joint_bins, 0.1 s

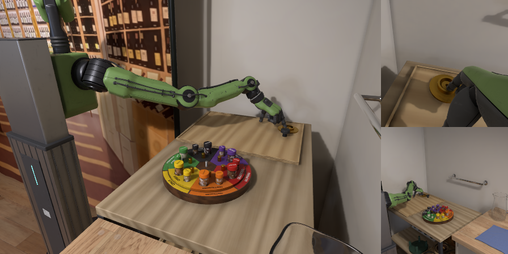R joints 54 49 37 -69 72, 547 -725 27, 33 -6 -94, -18 -98 0, 71, tips 15 -13 123, 15 103 124, 7 43 74, -10 40 66. Torso joints 623. Base. Camera -535 -920 444, 79 47 -38, 50 -86 -2

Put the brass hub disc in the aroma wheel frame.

119 127 144 115 139 190 128 128 128 128 128 128 128 128 128 128 128 128 128 128 128 128
